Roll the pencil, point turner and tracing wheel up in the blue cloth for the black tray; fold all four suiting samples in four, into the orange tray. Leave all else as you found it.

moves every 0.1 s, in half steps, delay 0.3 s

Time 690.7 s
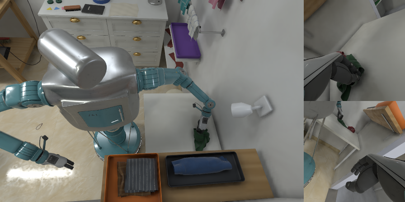C560 R402743281508600497594491468033t515523624i521570626m504571625e319659313 L604764344499600491514509599000t515458624i524452625m504453625e556688403

L489470490504496500500
L485468487506496499500
L486468489506496499500
L486468489504496500500
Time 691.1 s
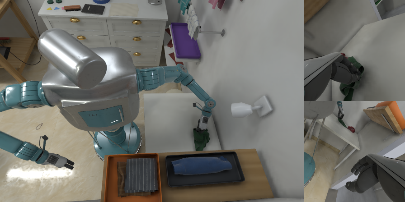C560 R402743281508600497594491468033t515523624i521570626m504571625e319659313 L602759343498600493513507599000t515458624i524452625m504453625e556684406

L486468489504496500500
L485466487506494499500
L486470489
L490482493502498499500
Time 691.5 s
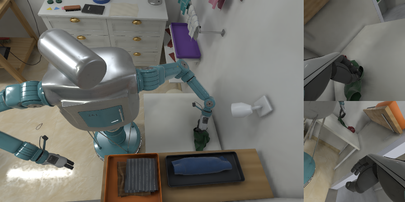C560 R402743281508600497594491468033t515523624i521570626m504571625e319659313 L599752340499600497510503599000t515458624i524452625m504453625e556679410

hold
hold
L500500500
hold
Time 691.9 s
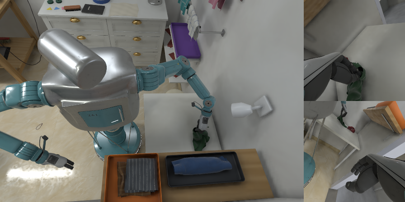C560 R402743281508600497594491468033t515523624i521570626m504571625e319659313 L597748339500600499508501600000t515458624i524452625m504453625e557675411

hold
hold
R513502499 L478472494507490501500e482504514
R526506495 L456442489512480501500e462512528
R532508493 L444428487513474499500e453522527
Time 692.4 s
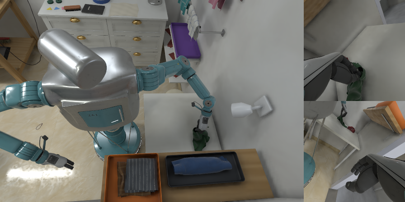C560 R402743281508600497594491468033t515523624i521570626m504571625e319659313 L597748339500600499508501600000t515458624i524452625m504453625e557675411

R530508493500498500500 L444428487513474501500e457536512
R533506494 L448428486513474501500e466540502
R531506495 L450430485512474501500e486520498
R527506497 L457434477511476504500e515498489
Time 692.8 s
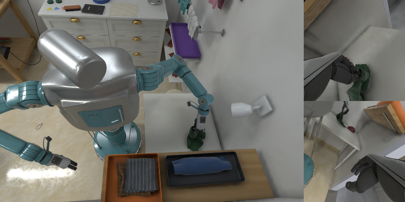C560 R408744280508600497594491468033t515523624i521570626m504571625e321670315 L586735337499600508492492599000t515458624i524452625m504453625e548680416

R523506497 L467436469511478506500
R522506499 L472436462511480506500
R522504499 L472436462511482506500
R522504499 L470434463509482505500
